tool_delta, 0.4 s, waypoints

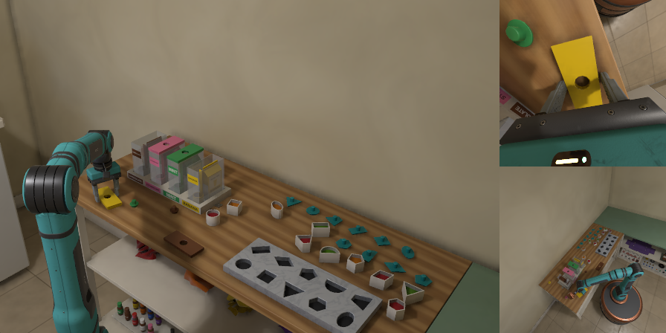R -510 1083 1651, 0 100 0, -82 0 -58, 65. Base. Camera 1103, 1 50 87, 100 -2 0

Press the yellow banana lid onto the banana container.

R500500500500500500482 B500501500
